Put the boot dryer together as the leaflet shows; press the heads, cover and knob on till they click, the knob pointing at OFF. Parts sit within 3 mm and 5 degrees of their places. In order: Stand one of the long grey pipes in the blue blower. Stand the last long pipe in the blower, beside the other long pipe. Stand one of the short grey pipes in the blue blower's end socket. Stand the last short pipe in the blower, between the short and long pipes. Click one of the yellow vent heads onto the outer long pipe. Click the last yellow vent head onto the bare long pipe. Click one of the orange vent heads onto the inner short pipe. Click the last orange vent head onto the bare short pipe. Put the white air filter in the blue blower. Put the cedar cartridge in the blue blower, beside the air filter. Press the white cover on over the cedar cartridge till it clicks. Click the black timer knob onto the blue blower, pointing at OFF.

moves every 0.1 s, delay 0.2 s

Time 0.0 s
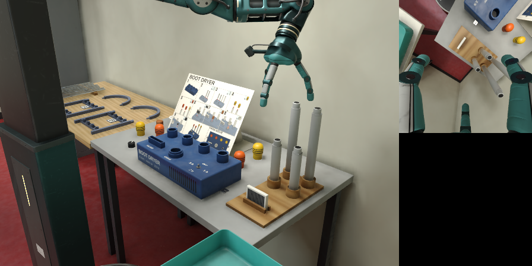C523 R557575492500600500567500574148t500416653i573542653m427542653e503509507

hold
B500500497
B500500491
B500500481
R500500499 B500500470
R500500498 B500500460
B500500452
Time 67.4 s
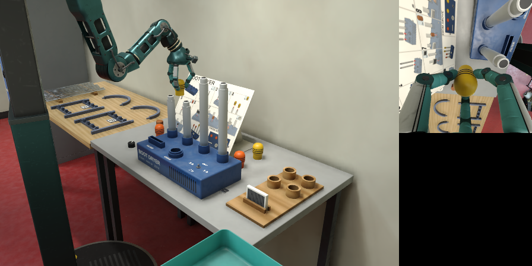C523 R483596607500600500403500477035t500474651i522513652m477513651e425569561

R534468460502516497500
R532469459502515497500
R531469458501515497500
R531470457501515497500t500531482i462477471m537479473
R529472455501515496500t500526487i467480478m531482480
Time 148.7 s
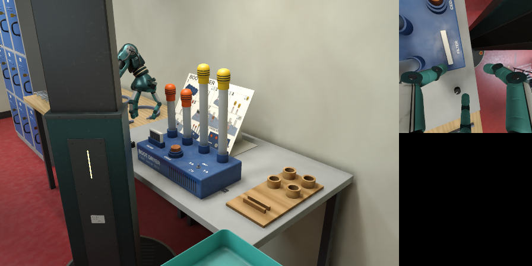C523 R441621584491595470401487489081t500451652i542524653m458525652e403593546

R509485540508491496500
R519482543511498496500
R528479544513502497500
R536478542512503498500
R541478539511502499500
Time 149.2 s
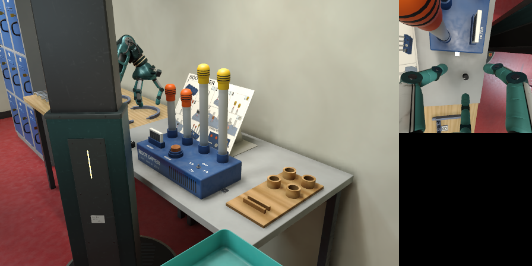C523 R446613603501598481404495474081t500451652i542524653m458525652e409595557

R543478537509500500500
R543478535507498500500
R540480531505496500500
R535483527503495500500
R527487520502496500500
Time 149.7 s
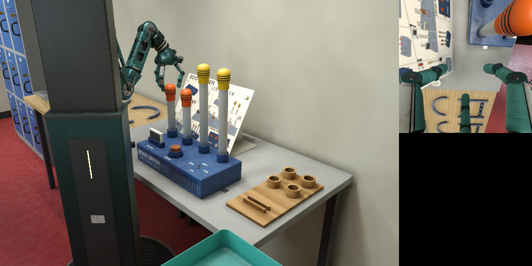C523 R470601625501600498404500473081t500451652i542524653m458525652e426592585

R520490514501497500500
R511494508501498500500
hold
hold
hold
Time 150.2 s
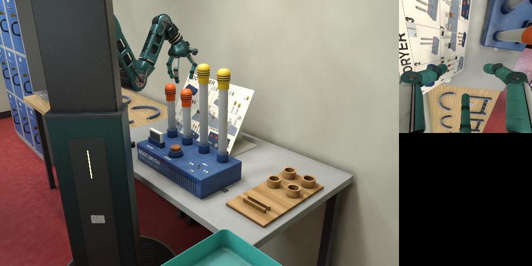C523 R479596632500600500405500468081t500451652i542524653m458525652e434588592

hold
R500503500
R500509500e500509500
R500516500e501517501
R500521500e500522500
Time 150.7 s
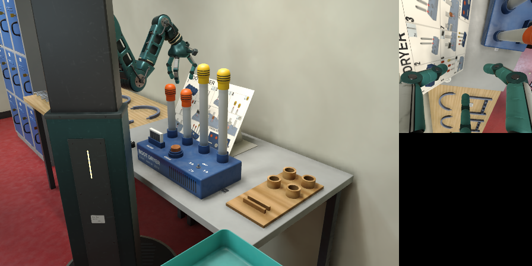C523 R479598632500600500405500468081t500451652i542524653m458525652e434589592

R500525500e498523497
R500526500e498523497
R500523500e499522499
R499520500e500521500
R499520500e500520500
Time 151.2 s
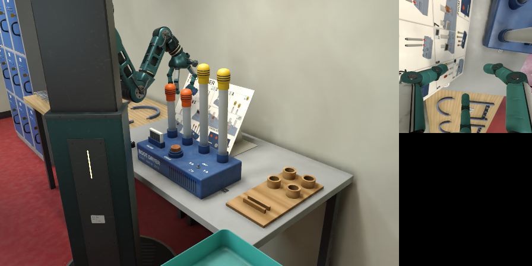C523 R479611632500600500405500468081t500451652i542524653m458525652e433601591

R500520500e500520500
R500521500e500520500
R500520500e501520501
R500520500e501521501
R500520500e501521500
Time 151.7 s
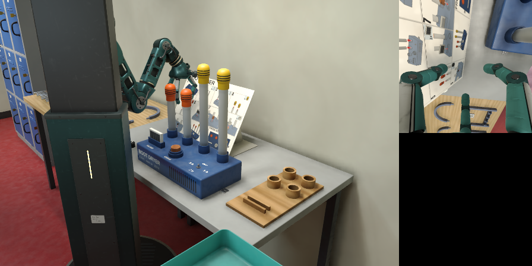C523 R479622632500600500405500468081t500451652i542524653m458525652e433612591

R500519500e501520501
R500514500e503518504
hold
R500501500
hold
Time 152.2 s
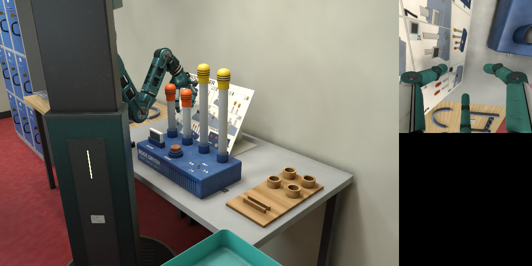C523 R479630632500600500405500468081t500451652i542524653m458525652e434622592

hold
hold
R491501507500499500500
R481502516500497500500
R471502525500496499500
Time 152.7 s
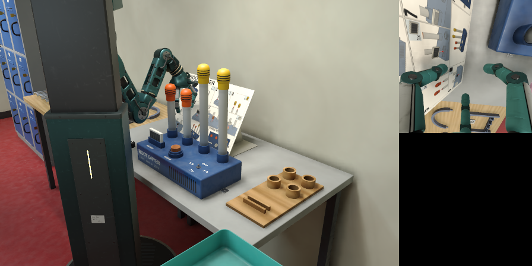C523 R478630633500600500405500467081t500451652i542524653m458525652e434621593

R464503531501496499500
R459504538501496499500
R459506542501496499500
R466511546500498499500
R475515548499501500500
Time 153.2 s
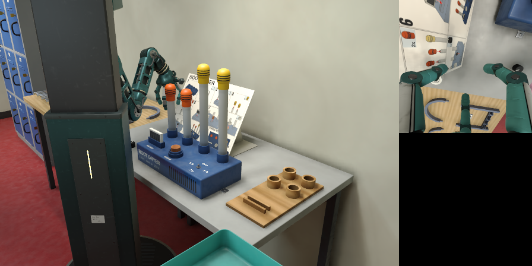C523 R459632651502600501408502460081t500451652i542524653m458525652e425621599

R489520547498509502500
R501523543497517503500
R511524537497523504500
R515523530498527503500
R518521523499529502500
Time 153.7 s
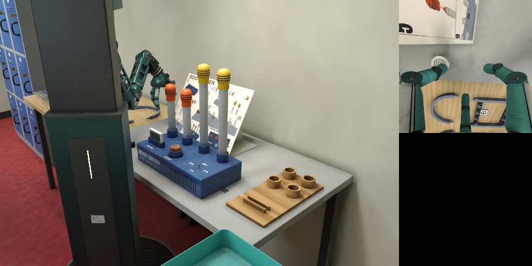C523 R454643674498600495402497481081t500451652i542524653m458525652e424612615

R517519517500530500500
R516516512501530499500
R515514509501528498500
R513512506502525497500
R511510504502522496500
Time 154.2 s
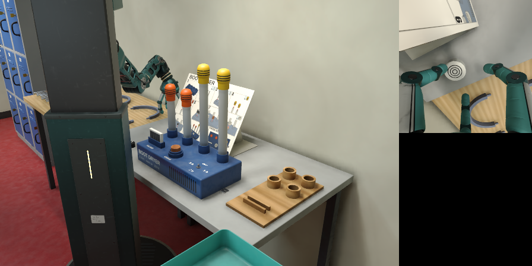C523 R462653683495600496406497534081t500451652i542524653m458525652e430598628

R508507502502517497500
R505504500502512498500
R503502499501506498500
R501500500500502499500
R500500501
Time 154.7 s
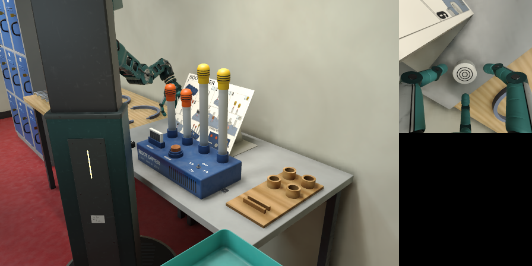C523 R467656684500600500419500558081t500451652i542524653m458525652e433592632

hold
hold
hold
R500506500t500505500i496497500m504498500
R500512500
R500515500t500505500i495497500m504498500
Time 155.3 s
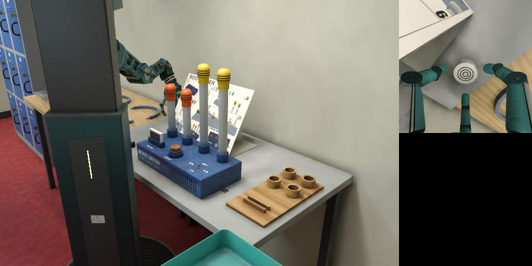C523 R467656684500600500419500559081t500451652i542524653m458525652e433592632

R500515500t500505500i495497500m504498500
R500512500t500505500i495497500m504498500
R500508500t500505500i495497500m504498500
R500505500t500505500i495497500m504497500
Rt500505500i495497500m504497500
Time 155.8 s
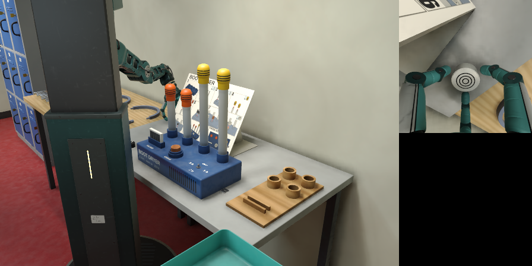C523 R467663684500600500419500559065t500460652i535520653m464521652e433588634

Rt500505500i495497500m504497500
Rt500505500i495497500m504497500
Rt500501500i499499500m504497500
Rt500507498i490494496m510495497
Rt500522491i471483485m527484487
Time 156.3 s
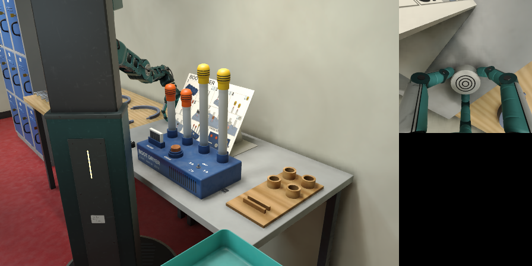C523 R467664685500600500419500559053t500466653i529517653m469518653e434588634

Rt500535482i458476470m541476473
R500498500t500538479i455474466m544474468
R499492500500498500500
R498486500500495499500m544475469
R494487498500490499500
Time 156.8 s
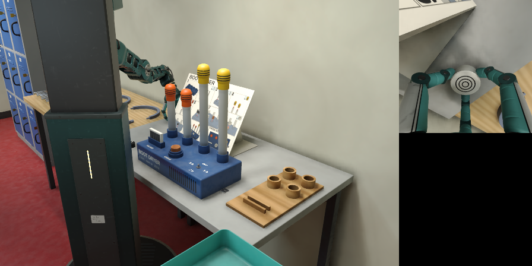C523 R467663685500600500418500558048t500469651i527516652m471517651e433589634

R488491496500485499500
R477493491499479500500
R466493485499475500500
R456492479499473501500
R450492474500472502500
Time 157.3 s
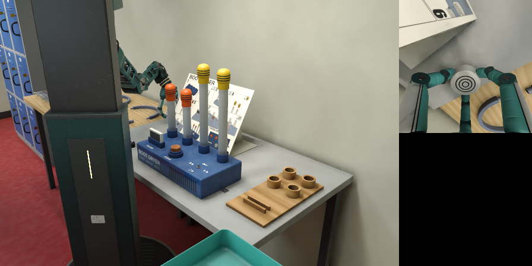C523 R459658682501600499406501534048t500469651i527516652m471517651e428601626

R448492471500471502500
R448492469500470501500
R450492470500470501500
R452493471500471502500
R453493472500471502500
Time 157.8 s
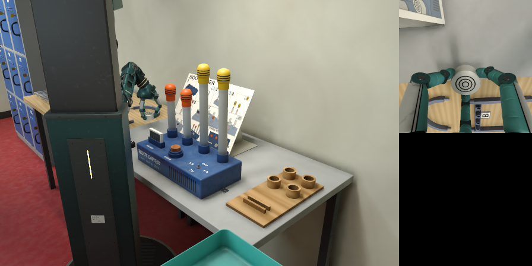C523 R430653665500600499403500476048t500469651i527516652m471517651e412621601

R454493472500471501500
R456493473500471501500
R458494473500471501500
R459494474499471501500
R460494474499471501500
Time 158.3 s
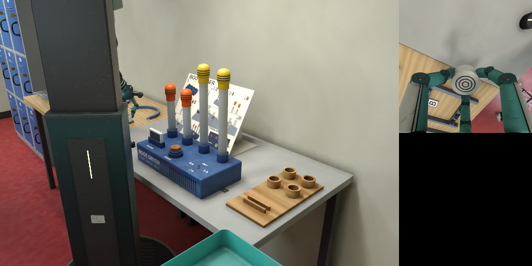C523 R406649650499600500429499429048t500469651i527516652m471517651e407627584

R461493475500471501500
R463494475500471500500
R464494476500471500500
R464494476500471501500
R468494478500474501500
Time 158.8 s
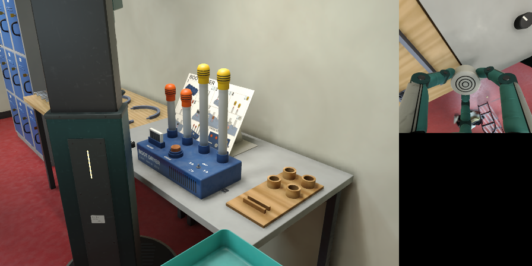C523 R385646637501600499476499403048t500469651i527516652m471517651e406628574

R472495482500478501500
R479497486500483501500
R485498490500488501500
R492498494500493501500
R497499498500498500500
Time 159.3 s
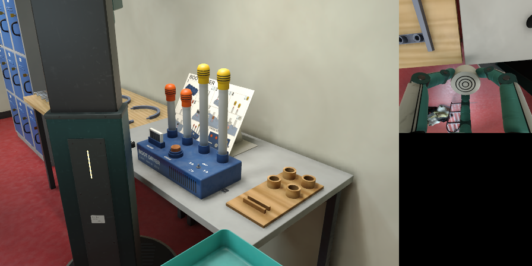C523 R372644628500600500512500401048t500469651i527516652m471517651e406629571

hold
hold
hold
B496500495
B487500484
B477501470
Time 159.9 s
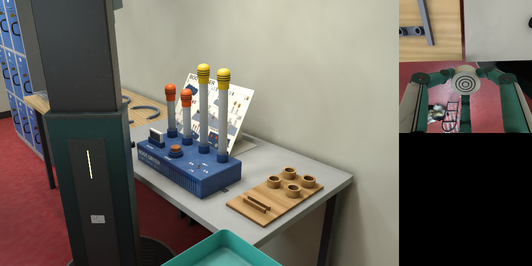C523 R371644627500600500516500401048t500469651i527516652m471517651e406629571

R501499497 B468501458
B459502449
R501499499 B452502440
B446503432
B443504427
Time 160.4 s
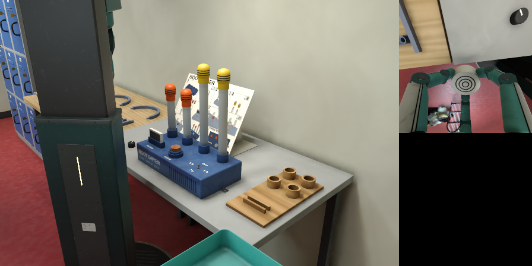C523 R382644616500600500502500400048t500469651i527516652m471517651e409629553

B440504423
B438504423
B439504424
B441504425
B445504430
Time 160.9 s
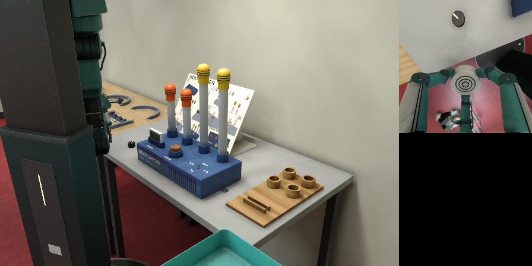C523 R399643590500600500474500403048t500469651i527516652m471517651e407629522

B451503438
B458503447
B465502457
B474502469
B484501482
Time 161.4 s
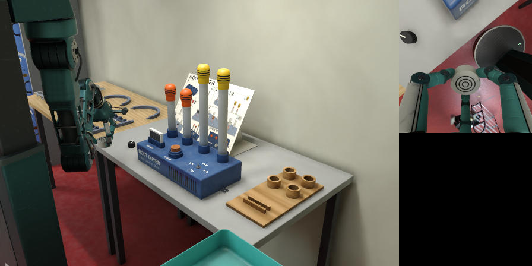C523 R407643565500600500452500413048t500469651i527516652m471517651e399629498

R500501502 B493501493
hold
hold
hold
hold
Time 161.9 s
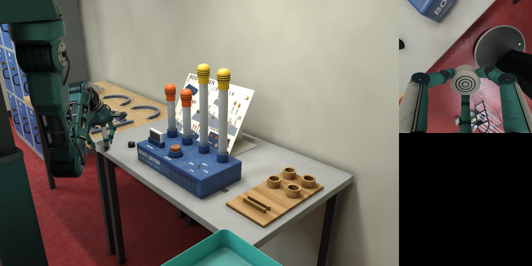C523 R407644560500600500448500415048t500469651i527516652m471517651e397629494

hold
R510497498500504500500 B500500500
R522494496500509500500
R533492493500514500500
R540490491500518500500
